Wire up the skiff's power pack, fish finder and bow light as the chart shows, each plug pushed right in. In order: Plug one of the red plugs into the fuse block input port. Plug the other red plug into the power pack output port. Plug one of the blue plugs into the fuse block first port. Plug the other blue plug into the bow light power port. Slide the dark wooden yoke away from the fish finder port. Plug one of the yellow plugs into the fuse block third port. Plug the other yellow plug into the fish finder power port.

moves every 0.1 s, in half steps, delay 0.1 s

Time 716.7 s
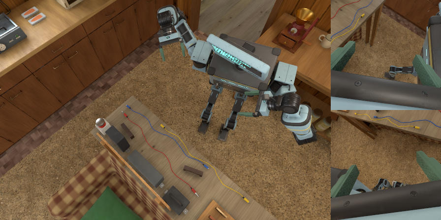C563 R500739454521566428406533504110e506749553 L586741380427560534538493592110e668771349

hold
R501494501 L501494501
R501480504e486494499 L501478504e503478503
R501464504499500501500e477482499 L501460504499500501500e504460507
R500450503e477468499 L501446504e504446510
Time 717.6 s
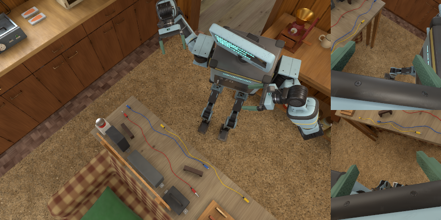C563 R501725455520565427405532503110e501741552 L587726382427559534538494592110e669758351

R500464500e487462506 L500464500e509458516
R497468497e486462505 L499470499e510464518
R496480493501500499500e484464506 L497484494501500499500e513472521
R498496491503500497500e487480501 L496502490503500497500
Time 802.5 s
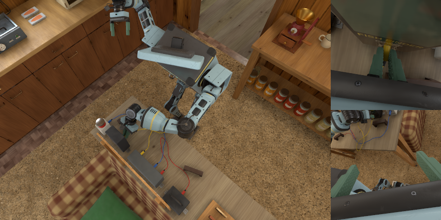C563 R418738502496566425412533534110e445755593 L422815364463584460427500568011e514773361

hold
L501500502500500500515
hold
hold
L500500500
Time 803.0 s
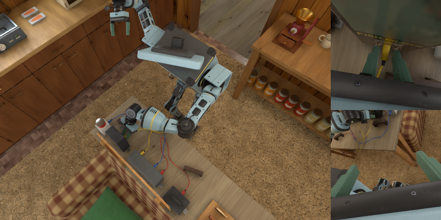C563 R418738502496566425412533534110e445755593 L422815365463584460427500568026e514773361

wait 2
L500502500497500503500
L500502500493500506500
L499504498489500512500
L499504498487500514497
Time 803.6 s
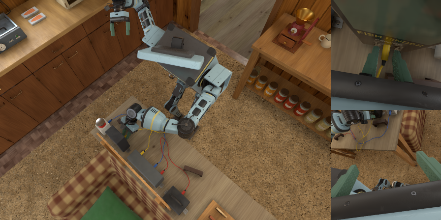C563 R418738502496566425412533534110e445755593 L422816365461582458427500568026e515773361

L499504498487500512500
L499500498490500509500
L500502500
hold
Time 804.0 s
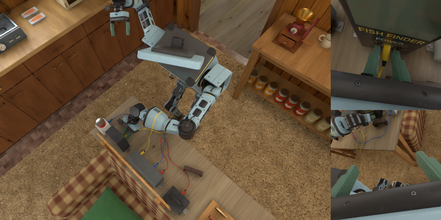C563 R418738502496566425412533534110e445755593 L422816364454574451427500568023e516775360

hold
L498500501500500500477
hold
L500500500
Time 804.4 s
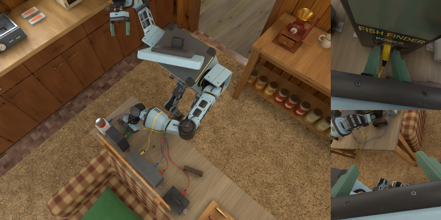C563 R418738502496566425412533534110e445755593 L422816364454574451427500568022e516775360

hold
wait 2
L500500500501500498500
L500500500505500494500
L499500498508500491500
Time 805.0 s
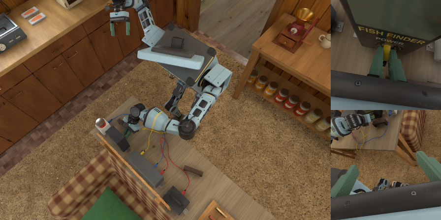C563 R418738502496566425412533534110e445755593 L422816364455574451427500568011e516775360

L498500499510500491500
L494500495509500493500
L491500492507500494500
L490500488
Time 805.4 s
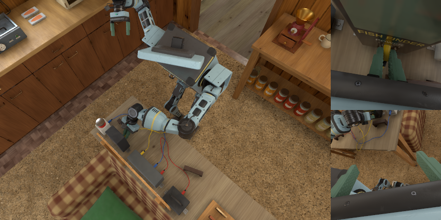C563 R419738502496566425412533534110e445755593 L422816364459580456427500568011e515774361

L488502487
hold
hold
L491500492
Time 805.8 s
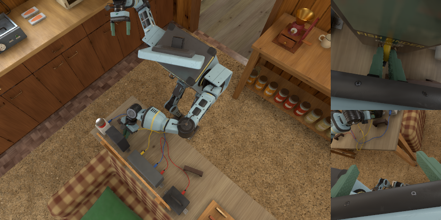C563 R419737502496566425412533534110e445755593 L422816364461582458427501568011e514774361

L496500495e503494497
L497500497e505494496
hold
hold
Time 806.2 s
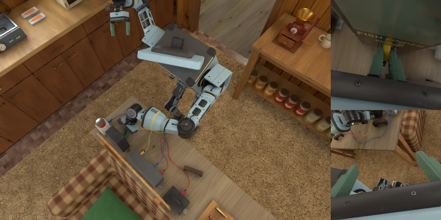C563 R418738502496566425412533534110e445755593 L422816364461582457427500568011e515773361

L498500499
L500500500
L502500501
L503500503
hold
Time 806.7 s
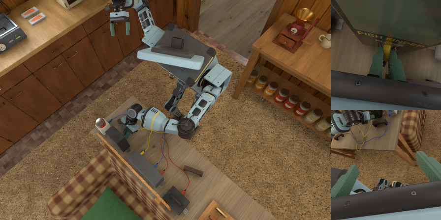C563 R418738502496566425412534534110e445755593 L422816364460581457427500568011e515773361

hold
hold
L501500502500500500521
hold
hold
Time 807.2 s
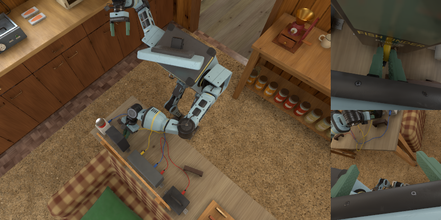C563 R418738502496566425412533534110e445755593 L422816364460581457427500568018e515773361

hold
L500498500
L502492501
L508482506
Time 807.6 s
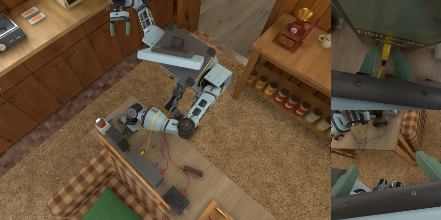C563 R418738502496566425412533534110e445755593 L422816365460581457427500568032e515773361

L516468512
L524454518502500499507
L536440523
L549432527500500500511
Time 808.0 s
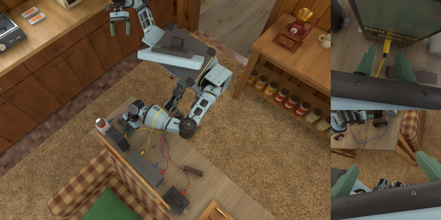C563 R418738502496566425412534534110e445755593 L426808368460581458427500568039e517770360

L562426528
L569426530499500498508
L568430526e536456488
L560440522499500498503e533458491
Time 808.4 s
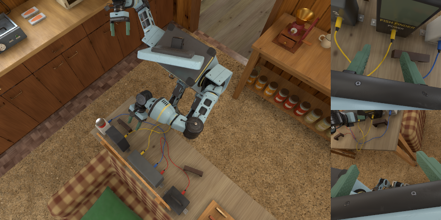C563 R418738502496566425412534534110e445755593 L439792374460581457427500569056e523762357

L544456516
L529472513
L514488504
L504496501
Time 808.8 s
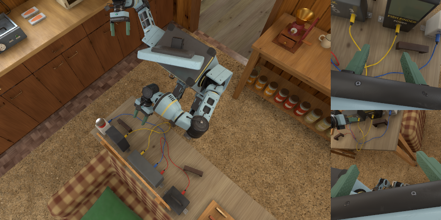C563 R418738502496566425412533534110e445755593 L448784378460581457427500569059e528755355

L500500500
hold
hold
hold
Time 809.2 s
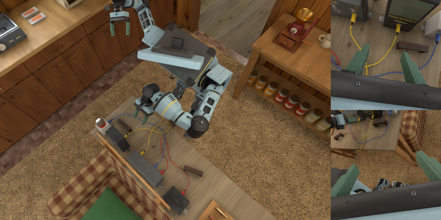C563 R418738502496566425412533534110e445755593 L448783378460581457427500569059e529755355

hold
hold
hold
hold
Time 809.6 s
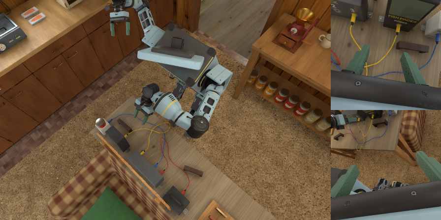C563 R418738502496566425412533534110e445755593 L448783378460581457427501569059e529755355

done
